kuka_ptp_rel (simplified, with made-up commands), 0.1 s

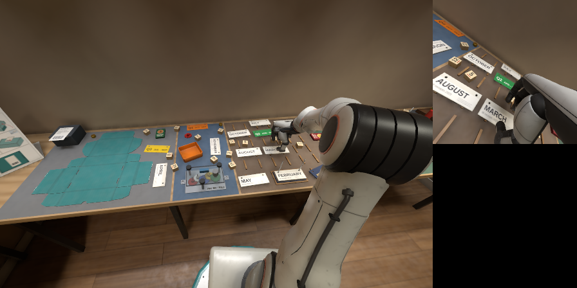R joints 21 18 106 29 31 -64, 667 -146 817, 0 0 -100, 99 11 0, 34, tips 22 28 162, 22 105 163, 9 62 105, -14 57 94, -31 56 84. Torso joints 362. Base. Camera 24 159 1433, 72 2 -69, 3 -100 0

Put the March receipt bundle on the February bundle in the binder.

PTP_REL {A1 -0.45, A2 0.64, A3 0.51, A4 1.63, A5 -1.31, A6 -0.77}
GRIP(34.1)
